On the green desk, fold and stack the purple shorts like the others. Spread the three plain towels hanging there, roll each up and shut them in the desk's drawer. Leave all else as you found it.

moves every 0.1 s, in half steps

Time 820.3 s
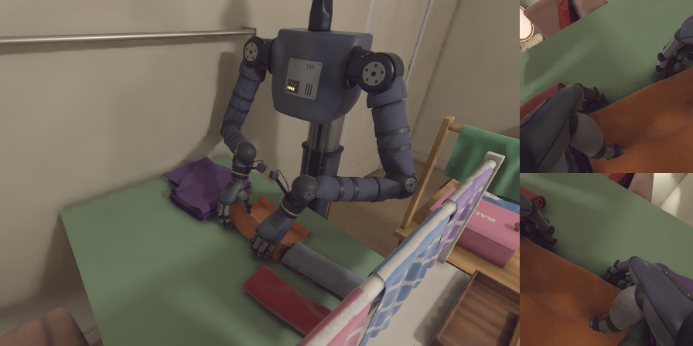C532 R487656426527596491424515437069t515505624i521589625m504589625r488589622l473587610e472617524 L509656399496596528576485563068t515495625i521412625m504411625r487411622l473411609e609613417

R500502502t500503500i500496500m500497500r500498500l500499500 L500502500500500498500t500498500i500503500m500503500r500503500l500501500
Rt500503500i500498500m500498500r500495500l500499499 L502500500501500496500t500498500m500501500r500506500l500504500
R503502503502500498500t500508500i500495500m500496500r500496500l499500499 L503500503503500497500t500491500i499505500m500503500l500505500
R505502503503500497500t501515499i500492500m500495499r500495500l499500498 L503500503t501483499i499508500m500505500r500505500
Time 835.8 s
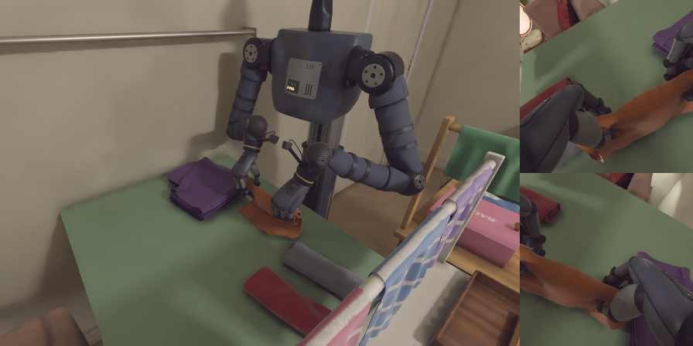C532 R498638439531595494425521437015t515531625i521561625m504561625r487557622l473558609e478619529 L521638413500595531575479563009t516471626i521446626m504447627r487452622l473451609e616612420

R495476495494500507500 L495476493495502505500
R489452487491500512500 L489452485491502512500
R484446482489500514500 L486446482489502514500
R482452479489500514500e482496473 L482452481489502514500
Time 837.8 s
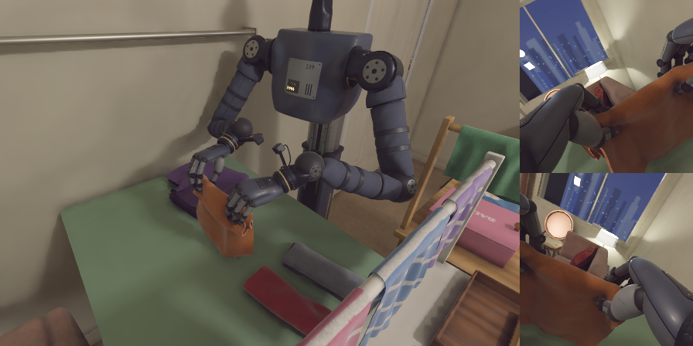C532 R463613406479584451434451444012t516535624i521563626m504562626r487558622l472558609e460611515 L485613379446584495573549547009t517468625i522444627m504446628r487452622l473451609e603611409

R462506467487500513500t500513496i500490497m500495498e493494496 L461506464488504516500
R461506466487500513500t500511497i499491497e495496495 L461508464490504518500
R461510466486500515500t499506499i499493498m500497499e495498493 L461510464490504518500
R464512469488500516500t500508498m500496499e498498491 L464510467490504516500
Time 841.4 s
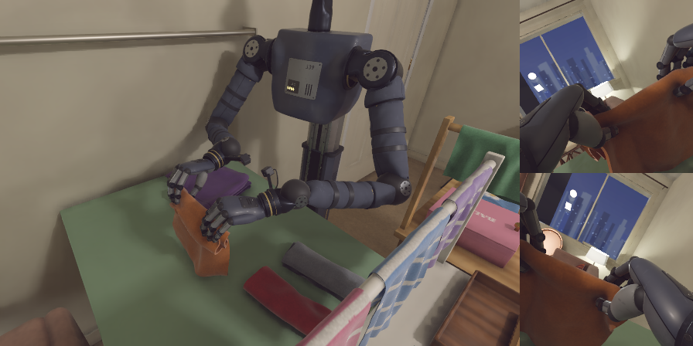C532 R450616395466573441442434452013t516534624i521563626m504562626r488556622l472557609e459610513 L473615368433573489565566538008t518468625i522443627m504446628r487452622l473451609e597609405

hold
R506494475498500502500 L506496475498498502500
R510490449497500503500 L512492449497498503500
R510492447497500503500 L510492447499498506500
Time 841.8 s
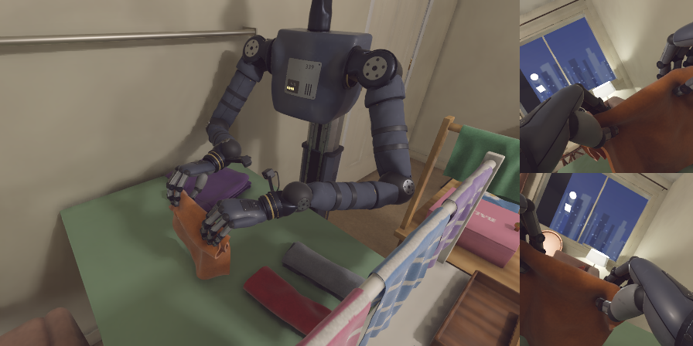C532 R451615390466572440443433452013t516534624i521563626m504562626r488556622l472557609e461610508 L474614363432572488564567537008t518468625i522443627m504446628r487452622l473451609e598606401

R507494459497500503500 L507496459499496506500
R503496476497500503500 L503496478497496505500
R500498492497500503500 L500498492
R496508507 L495512505
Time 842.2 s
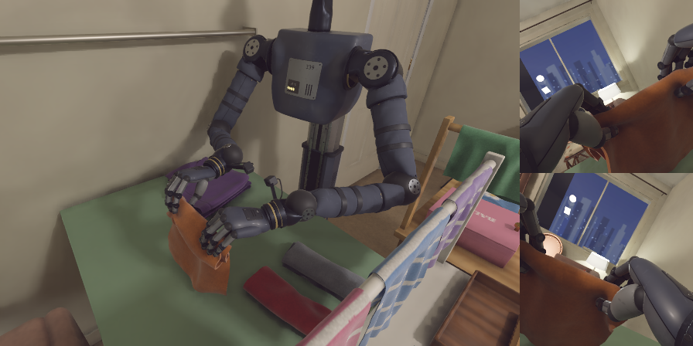C532 R452614383464570439444431453013t516534624i521563626m504562626r488556623l472557609e463610502 L475614357430570486561569538008t518468625i522443627m504446628r487452622l473451609e598604399

R492518517e491500521 L490528516500502500500
R486526526 L488540526500504498500
R484528533500500498500 L487542532500504498500
R488524536503500497500 L488534536501502496500
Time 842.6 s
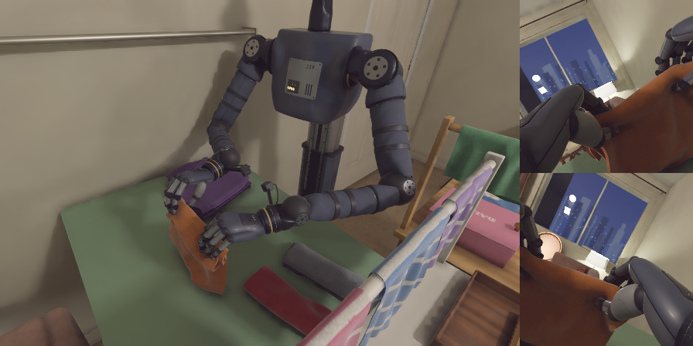C532 R450619389464571439444432453013t516534624i521563626m504562626r488556623l472557609e461610508 L472622362431571488563568537008t518468625i522443627m504446628r487452622l473451609e597606401

R492520535503500495500 L492524535503500497500
R498518534503500495500 L499518533503500495500
R503518531505500495500 L503516531504500493500
R506520526508500492500 L508514527506498491500
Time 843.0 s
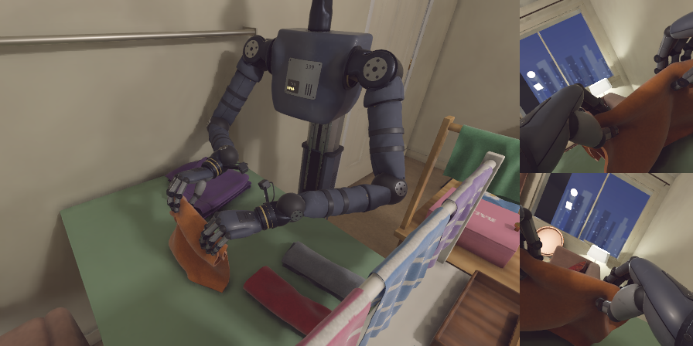C532 R449624396467574441441435451013t516534624i521563626m504562626r488556622l472557609e460611516 L472626369434574490566564538008t518468625i522443627m504446628r487452622l473451609e595611408

R511522523511500488500 L513518524507496487500
R515522522511500486500 L515518522509496486500
R518524519511500486500e496498507 L516514520509496486500
R512514511 L511508513504498491500
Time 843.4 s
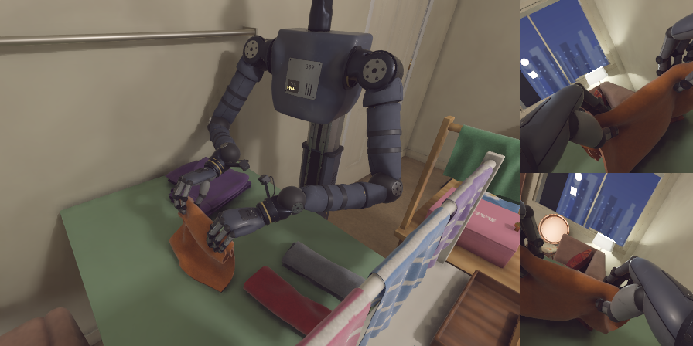C532 R453629401475582448436446446014t516533624i521562626m504561625r488556622l472557609e460611518 L475631374442581493571555544009t517469625i522444627m504446628r487452622l473451609e596614413

L503502505501500496500
L500502500
R500500500
hold
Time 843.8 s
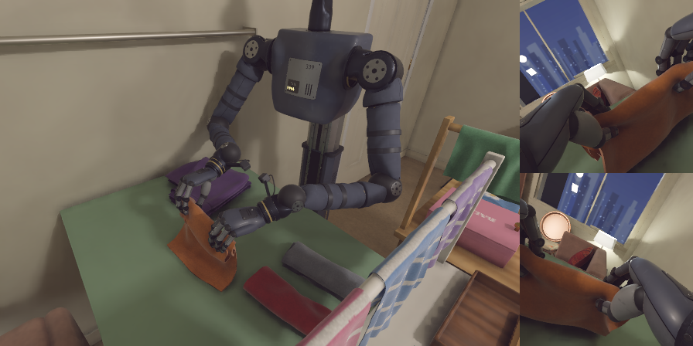C532 R453630402476582448435447446014t516533624i521562626m504561625r488556622l472557609e460611518 L476631375443582493572553545009t517469625i522444627m504446628r487452622l473451609e596614413

hold
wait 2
R516508510506500493500 L516506510506498493500
R530516519511500486500 L530512519509496486500
R536516523514500485500 L536514523512496484500
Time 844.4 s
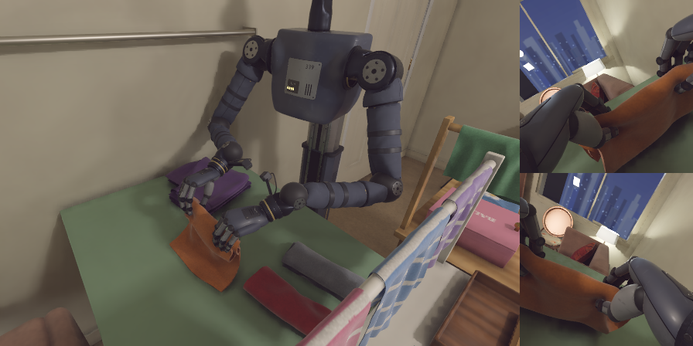C532 R457632404480585452433452443014t516532624i521562626m504561625r488556622l472557609e461612519 L479633377448585496574548548009t517469625i522444627m504446628r487452622l473451609e598614415

R536514523514500485500 L534514522512496482500
R534516522514500485500 L532516522512496482500
R530516521514500483500 L532514522510496482500
R530514521514500483500e502502500 L532514524510494482500
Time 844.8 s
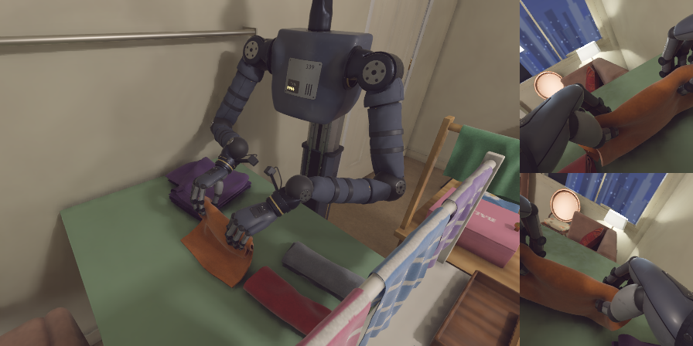C532 R465635409491592461428467439014t516532625i521561626m504560625r488556622l472557609e463613520 L487636382460591502578533554009t517470625i522445626m504447627r487452622l473451609e601615417

R530514523514500485500e502500500 L530512523512494482500
R528514523514500485500e503502503 L528514523512496482500
R528516521512500484500e506504501 L528514521512498484500
R528516521512500484500 L528514521512498484500
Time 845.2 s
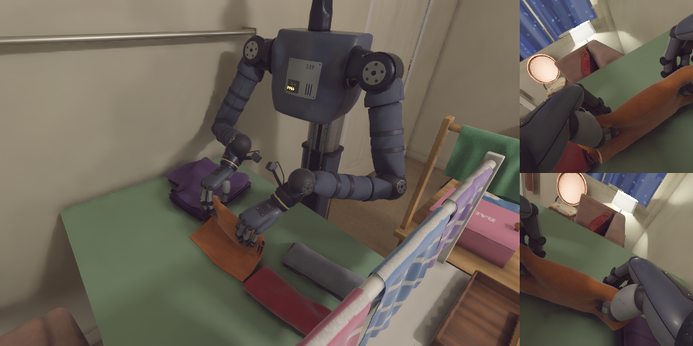C532 R471639414502595470425482437014t516532625i521561625m504560625r488556622l472557609e464613520 L494640388471595509579518559009t516470626i522445626m504447627r487452622l473451609e603615419

R528514523514500485500 L526512520514496483500
R526512522514500485500 L526512522514496483500
R524514520514500485500 L526512522512498484500
R524514520514500485500 L524512520512498482500
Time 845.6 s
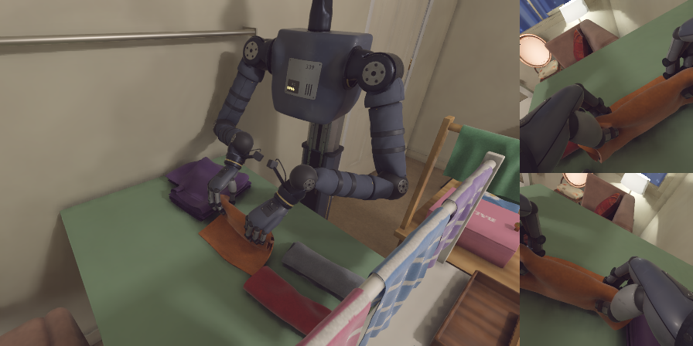C532 R478642419514597480423497436013t516532625i521561625m504560625r488556622l472557609e466614521 L500642393483597518579503562009t516470626i522446626m504447627r487452622l473451609e604615419

R522514519514500485500 L522512519512496482500
R521512517512500484500 L520512519511498486500
R521512517511500486500 L521512517511498488500
R521512517511500488500 L521512517511498488500
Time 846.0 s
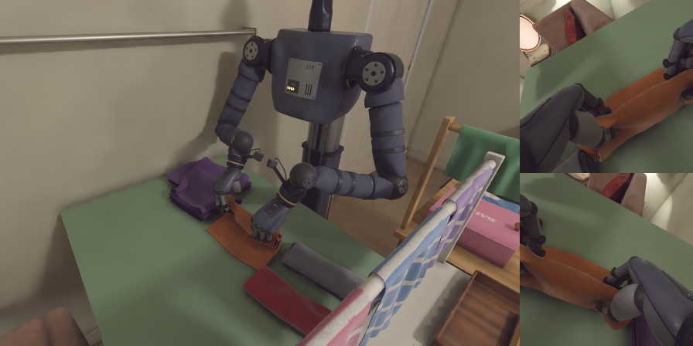C532 R483645424524596489424512436013t516532625i521560625m504560625r488556622l472557609e467615521 L506645397493596526577489563009t516470626i521446626m504447627r487452622l473451609e604615419

R521512517511500488500 L521512517511500488500
R519512517509500488500 L519512515509500486500
R515510514509500490500e500498502 L517510514509498488500
R508506508506500493500e496498499 L508506508506498493500
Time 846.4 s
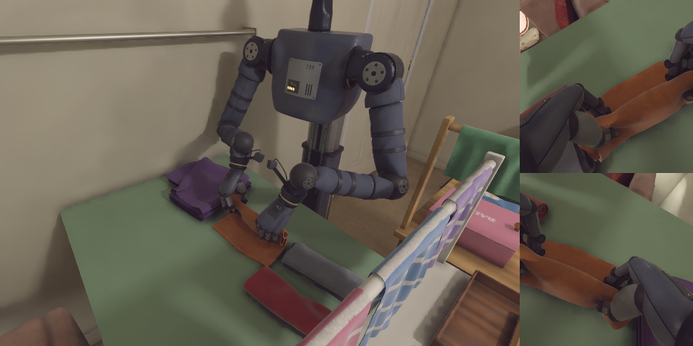C532 R488648428533594496425523438013t516532625i521560625m504560625r488556622l472557609e468616522 L510648401501595533575477562009t516470626i521446626m504447627r487452622l473451609e604615419

L503502503503500497500
hold
R500498500
hold
hold
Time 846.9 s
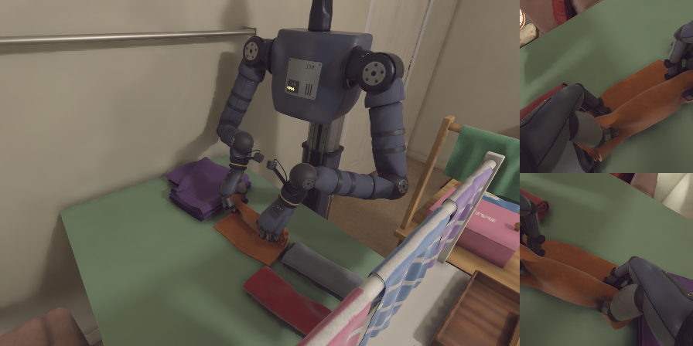C532 R488648428534594496426524438013t516532625i521560625m504560625r488556622l472557609e468616521 L511648401503594534575476562009t516470626i521446626m504447627r487452622l473451609e604615419

R503506503503500497500 L503504503503500497500
R507510506506500493500 L507510506506500493500
R506510508508500492500 L507512506508500492500
R505510505508500492500 L505510505508500492500
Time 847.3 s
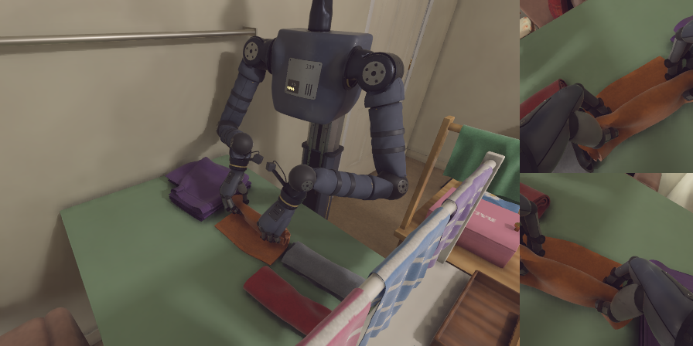C532 R489650429537593500427529439013t516532625i521560625m504560625r488556622l472557609e469616521 L512650402506593537573470561009t516470626i521446626m504447627r487452622l473451609e603615419

R503510503506500491500 L502508502506500491500
R500508500506500491500 L500508500506500491500
R497508497509500490500 L497508497509500490500
R491508494511500488500 L493508494511500488500
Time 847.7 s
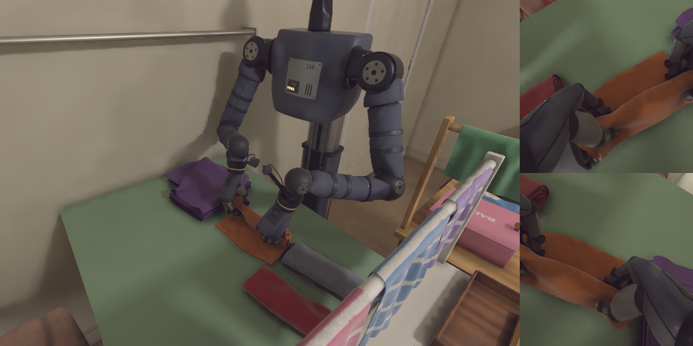C532 R490652429544590505429538441013t516532625i521560625m504560625r488556622l472557609e469616520 L512652403513590542571462559009t516471626i521446626m504447627r487452622l473451609e600615417

R486508489511500488500 L486508489511500488500
R485506486511500486500 L483508486511500486500
R485506486511500486500 L485506486511500486500
R486504489509500490500 L486502489509500490500
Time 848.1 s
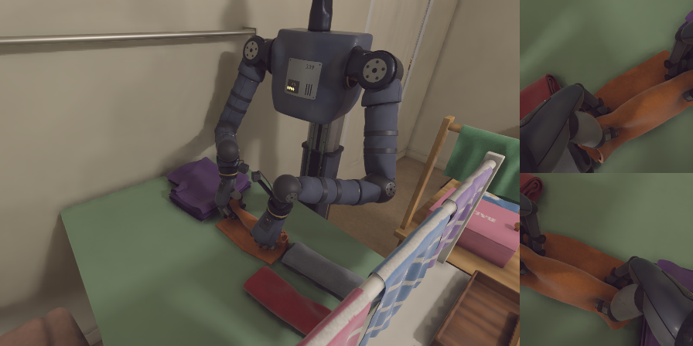C532 R487653427553584512433550444013t516532625i521560625m504560625r488556622l472557609e468615514 L509653400521584550567450555009t516471626i521446626m504447627r487452622l473451609e591614414

R489500493502500498500 L492500492500500498500t500480494i499508497m500506497r500498500l499498501
R493498494495500505500 L495498497495500505500t500488497i499501499m500499498r500493500l499494501
R497498497492500508500t500509498i500496499m500499500 L497498497492500508500t499494498i500495499m500494498r501494498l499489501
R498498500491500510500 L497498497491500510500t499493498i500497499r500492499l500491500
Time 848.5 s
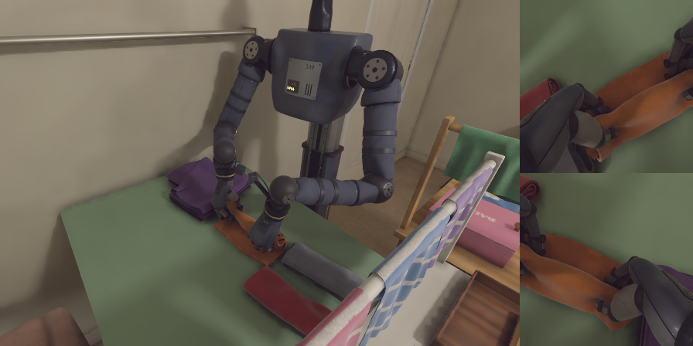C532 R485653425551585511433548443013t516532625i521560625m504560625r488556622l472557609e467615514 L508653399520586548568453556012t516470626i521442626m504443626r488447621l472445610e590614413

R497498497491500510500t500507498i500497499r500501499l500502500 L497500497491500510500t499497499i500494499m500494499r500489500l499491500
R497500497491500510500t499501499i500501500m500502500r500506499l500507500 L497500497491500510500t499498499m500495499r500489500l501494499
R497500497491500510500t499498499i500503500m500504500r500508499l499509500 L498500498492500508500t499501499i499494499m501494499r500492500l501494499
R497500497492500508500t499498500i500503500r500508500l500508500 L498498498492500508500t499502499m501495499r500497500l501496500
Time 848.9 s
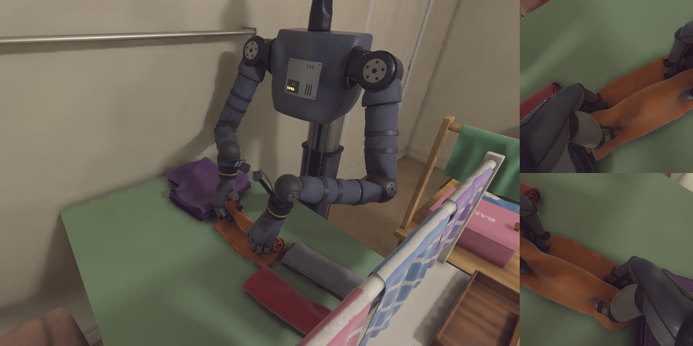C532 R484653425544590505429538441018t516530625i521563626m504563625r488561621l472563609e467615516 L507653398513590542571462559019t515469624i521435625m504435625r488434621l473435609e594615415

R497500497492500508500t499496500i500505499m500505500r500507500l500506500 L497498497491500510500t499504499i500495499m501495500r500498501l500495500
R497500497492500508500t499496500l501504500 L495500497493500511500t499507499i500496500m500495500r500497501l500495500
R497500497492500508500t499495499i501505499m500504500r500504500l500505500 L495500497494500509500i500498500m499499500r500497500l500496500
R495500497494500509500t499495499i501505500m500503500r500503500 L497500495492500508500t500507500i500498501m499498501r500496500l500495500
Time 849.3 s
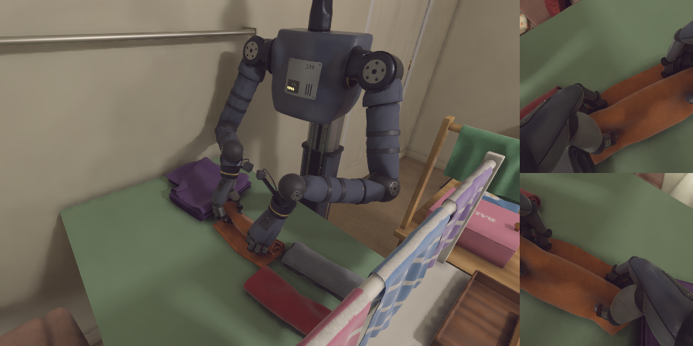C532 R483653424538593500427530438028t515525624i521569625m504568625r488568621l473570609e468615518 L505653397507593537574470561031t514476623i521430625m504429625r488431622l473429609e596615416

R495500497493500511500m500504500r500504500l500504500 L497502497492500508500t501503501
R497500497491500510500t500497500i500503500m500504500r500504500l500504500 L497502497492500508500t501502501i500497500m500498500r500496500l500496500
R497500497492500508500 L497500497491500510500
R497500497491500510500t500498500i499502500m500503500r500503500l500504500 L497498497491500510500t500502500i500497500m500497500r500497500l500497500
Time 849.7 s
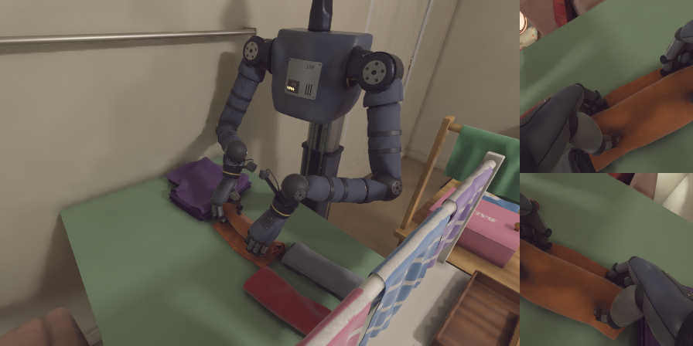C532 R482653423531595494425521437037t515521624i521573625m504573625r488573621l472575609e468615520 L504653396500595531575480562037t515480624i521427625m504428625r488427622l473425609e599616418

R497500497491500510500e496498509 L497498497491500510500
R497500497491500510500t500497500i500503500m500503500r500503500l500503500 L495500497491500510500t500503500i500497500m500496500r500497500l500497500
R495498497490500510500l500502500 L497500497491500510500t500503500m500498500
R497498497491500510500r500502500 L497498497491500510500
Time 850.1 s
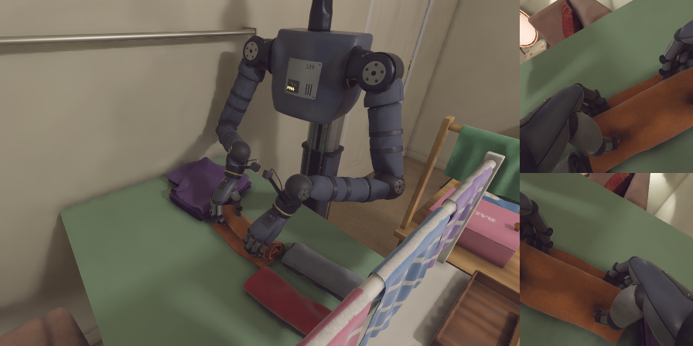C532 R481653422523597488424510436043t515518624i521576625m504576625r487576621l472578609e468615522 L503653395492597525577490563044t515483624i521424625m504424625r487424622l472421609e602616420

L498500500494500507500
hold
hold
hold
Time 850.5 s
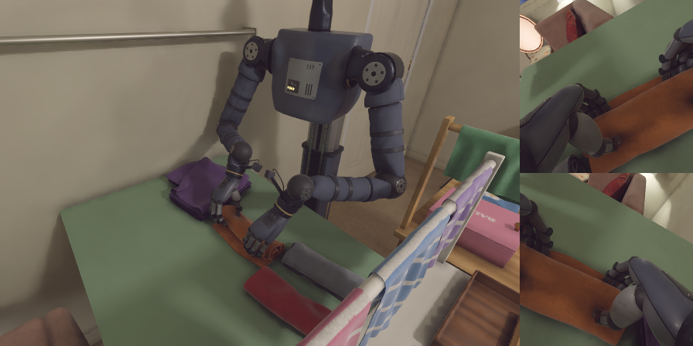C532 R480653421520597486424507436044t515517624i521577625m504576625r487577621l472579609e468616522 L503653395489597522577494564046t515484624i521424625m504424625r487423622l472421609e604616421

L500500500
Lt501499500
L498502498
hold
hold
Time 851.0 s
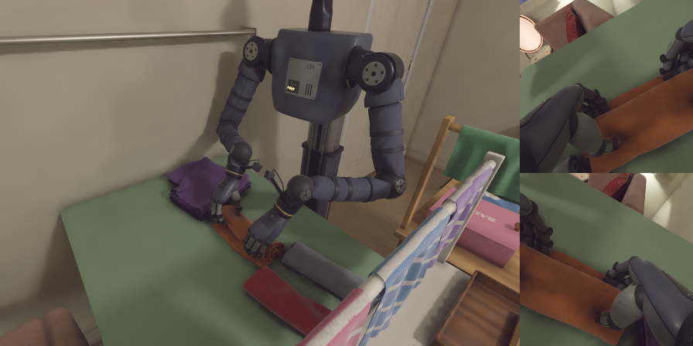C532 R480653421520597486424507436044t515517624i521577625m504576625r487577621l472579609e468616522 L503653394490597522577494564045t516484624i521424625m504424625r487423622l472421609e603616421

Lt500499500
hold
R500498500494500507500t500498501i500502501m500502500r500502500l500502500 L500498500496498507500t499501500i500498500m500498500r500498500l500498500
R498496500484500517500 L498496500486498517500
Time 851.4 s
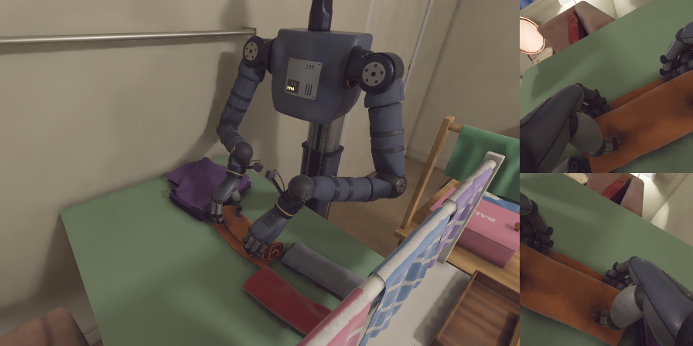C532 R480653421517597483423502436047t515516624i521578626m504577625r487578621l472580609e468616523 L502653394485597520577498564046t515484624i521423625m504423625r487422622l472420609e604616422

R498494498478500524500t500497500i500503500m500504500r500504500l500504500 L498494500480500524500t499504500i500496500m500496500r500496500l500496500
R497492497478500526500t500498500 L498492498478500526500t500504500
R495494497483500521500t501498500i500502500 L495494495481500520500t500504500
R493496494489500512500t501498500 L491498494489500514500t500503501m500499500
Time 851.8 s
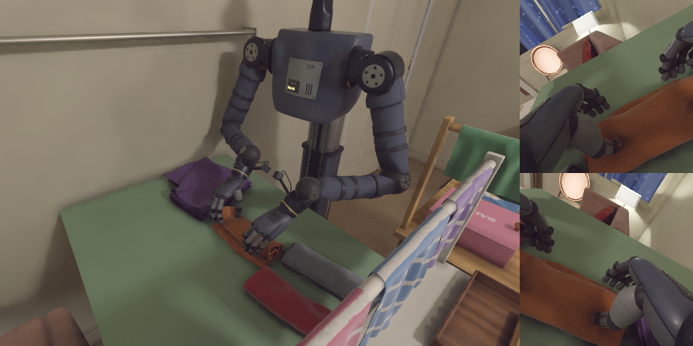C532 R479651420501595469425480437053t515512625i521581625m504580625r487581621l472583609e471617528 L501651393470595506575520563054t515489624i521419625m504419625r487419622l472417609e610617428

R490498491492500508500 L490500491494500509500
R488498489494500507500 L490500490494500507500
R490498490494500507500m500501500r500501500l500501500e495498495 L490498491494500507500i500499500m500499500r500499500l500499500
R490498490494500507500e493498496 L488498491494500507500
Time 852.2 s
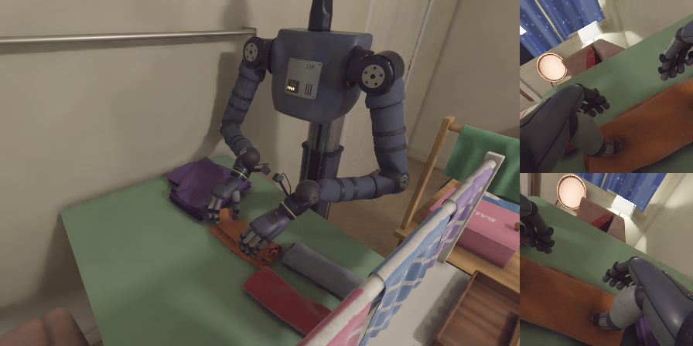C532 R476651418495593464426473438055t516511625i521581626m503581625r487582621l472584609e471617528 L498651391464593502574527562057t515490625i521419625m504419625r487418622l472416609e610617429

R490500491494500507500t499500500i500501500r500501500l500501500 L488498491494500507500t500498499i500502500m500501500r500506500l500506500
R488500491494502507500 L488500489494500507500t500500499i500499500m500499500r500499500l500499500
R488498491495500505500 L490500490494500507500t500498499i500503500m500502499r500504500l500504500
R490498491497500503500 L490498491495500505500i500498500m500499500r500496500l500496500
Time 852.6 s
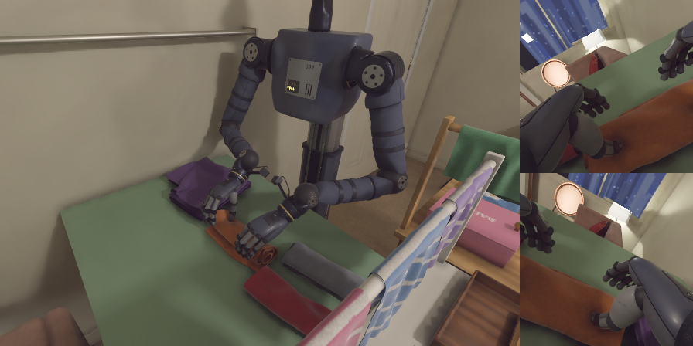C532 R473650416491592461428467439056t515511625i521582626m503581625r487582621l472584609e470616527 L496650389460592498573533560054t516489624i521420625m504419625r487421622l472419609e609617430

R488498491497500503500t499500499 L488498491497500503500
R488498489497500503500 L488498491t499499500
R488498489m501501500r500501500l500501500 L488500491498500502500m500499500
R490498490498500502500 L488500491497500503500
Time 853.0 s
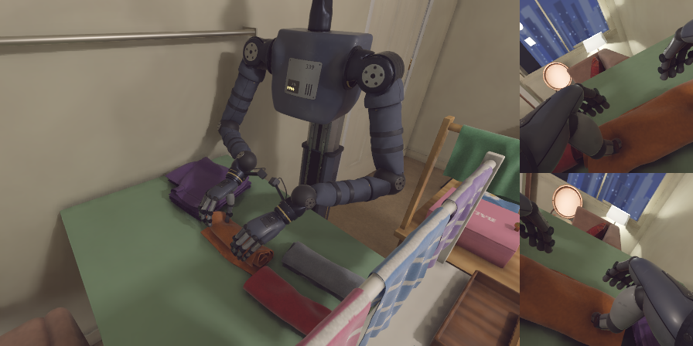C532 R471650413489591460428465440056t515511624i521582626m504582625r487583621l472585609e470616526 L493650387458591497572535560055t515488624i521418625m504418625r487418622l472415609e607618429

R490500491497500503500m500501500 L490498490497500503500t499500500
R490500491497500503500 L490498490497500503500
R491498494t500501501 L491500494t499500501
R495498497 L495500497
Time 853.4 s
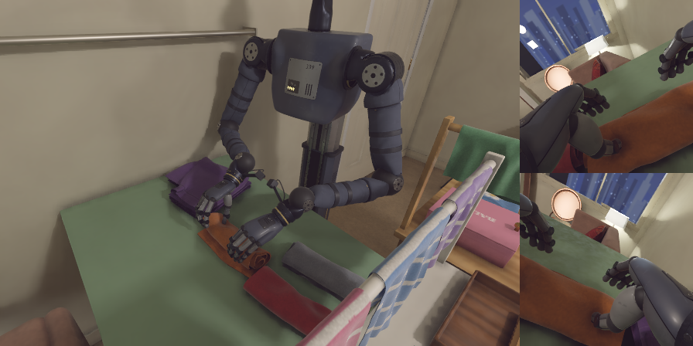C532 R469650412488590458429463440056t515511624i521582626m504582625r487583621l472585609e469616525 L491650385457590495571537559056t515489625i521418625m504418625r487417622l472415609e605618428

R498500500
hold
hold
hold
Lt500500499e490508526
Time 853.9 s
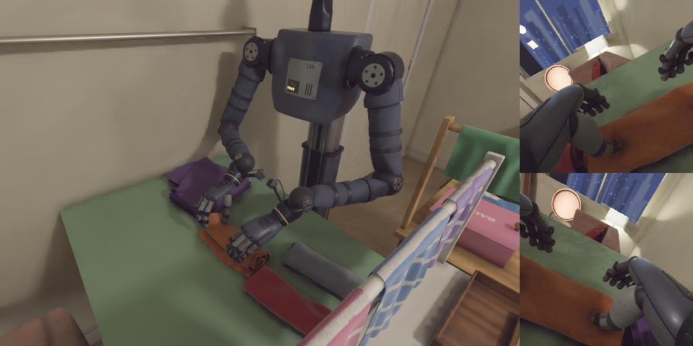C532 R469650412488590458429463440056t515511625i521582626m504582625r487583621l472585609e469616525 L491650385457590495571537559056t515489625i521418625m504418625r487417622l472415609e605618428

Le481514547
Rt501500500 Le477514548
Lt500501500e481512537
hold
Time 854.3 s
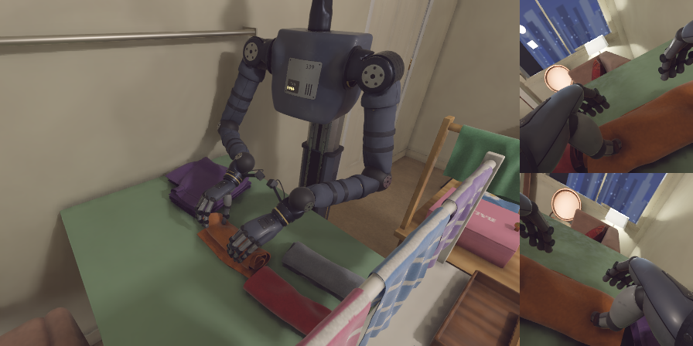C532 R469650412488590458429463440056t516511625i521582626m504582625r487583621l472585609e469616525 L491650385457590495571537559056t515489624i521418625m504418625r487417622l472415609e600621437

L500500500
hold
hold
Rt499500500
Re518506504
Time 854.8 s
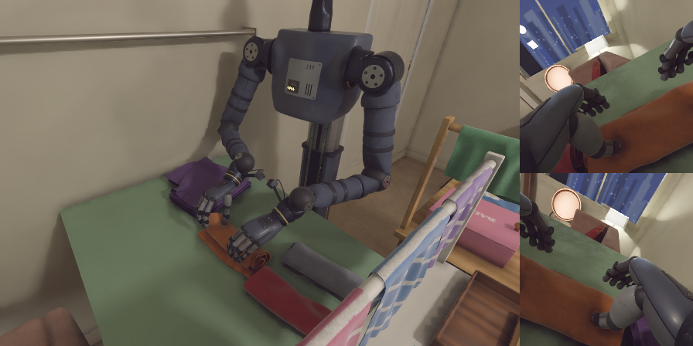C532 R469650412488590458429463440056t515511625i521582626m504582625r487583621l472585609e469616525 L491650385457590495571537559056t515489624i521418625m504418625r487417622l472415609e600621438

Re541516509
Re555520511
Re559518509
Re544512506
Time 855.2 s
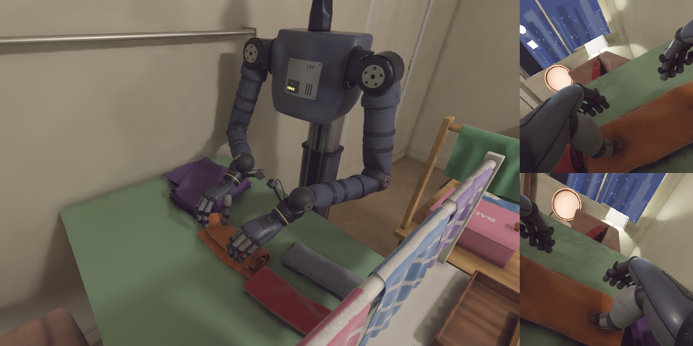C532 R469650412488590458429463440056t515511625i521582626m504582625r487583621l472585609e480620527 L491650385457590495571537559056t515489624i521418625m504418625r487417622l472415609e600621438

hold
hold
hold
hold
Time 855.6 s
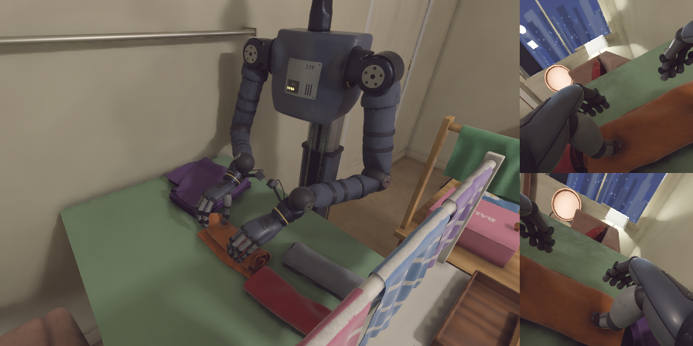C532 R469650412488590458429463440056t515511625i521582626m504582625r487583621l472585609e482620527 L491650385457590495571537559056t515489624i521418625m504418625r487417622l472415609e600621438

hold
Le484506525
Le471508547
Le466508552
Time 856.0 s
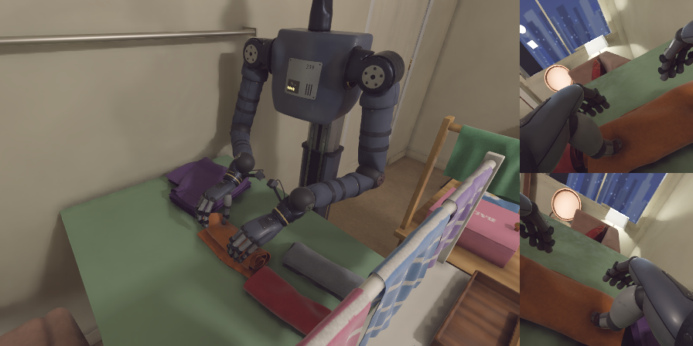C532 R469650412488590458429463440056t515511625i521582626m504582625r487583621l472585609e482620527 L491650385457590496571537559056t515489624i521418625m504418625r487417622l472415609e597622443

Le462506551
Lt500499500e468504542
hold
hold
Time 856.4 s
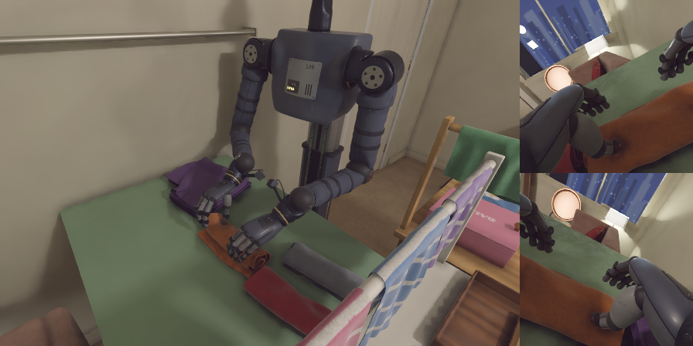C532 R469650412488590458429463440056t515511625i521582626m504582625r487583621l472585609e482620527 L491650385457590495571537559056t515488624i521418625m504418625r487417622l472415609e591623451

Rt500500499
hold
hold
R500504500506500493500t500502500i500499500m500499500r500494500l501493500 L498504500506500493500t500498500i500501500r500506500l500506500e495500487
R498508498512500484500t500507501i500497500m500498500 L498508500514500485500t500493500i500504500m500502500e495500470
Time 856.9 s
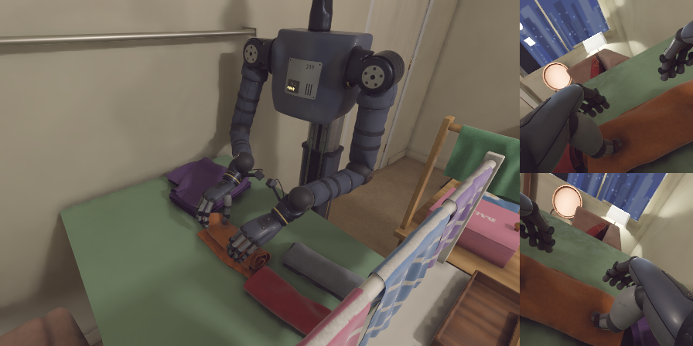C532 R469650412491592461428467439055t515512624i521581626m504582625r487580621l473581609e482620527 L491650385460592498573533560054t515487624i521418625m504418625r487420622l472419609e591623449

R498510498514500483500t500506501i500495500m500495500l500496500 L500510498516500483500t500495500i500505500m500505500r500504500l500504500e497498460
R502510500516500483500t500502500i500499500m500499500r500497500l500498500 L500510498514500483500t500496500i500505500r500504500l500504500e500496457
R503504503517500481500t500507499i500496499m500497499r500496500l500497500 L502506502515500481500t500496500i500505500m500505500e499496452
R505502505514500483500t500499500i500499500m500498500l500496500 L505502505514500483500t500499500i500501500m500501500r500504500l500504500e502494453
